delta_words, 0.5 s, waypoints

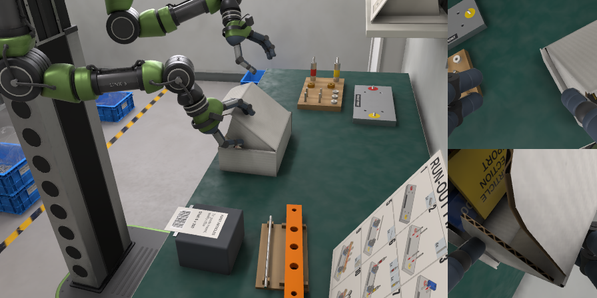R 18 485 929, 74 53 41, 32 -82 48, 65, tips 0 -42 146, 12 41 147, -12 41 147. L 90 399 1193, 60 75 -27, -68 31 -66, 69, tips 0 44 146, 12 -42 147, -12 -42 147. Base. Camera 1417, -3 51 86, 100 7 0

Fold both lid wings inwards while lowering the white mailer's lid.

R away 1 tipaway 0 close 3t500502500i500498499m500500500 L left 33 up 15 near 29 tipnear 20 ccw 27 tipleft 35 open 1t500500500i500500500m500500500 B500500500
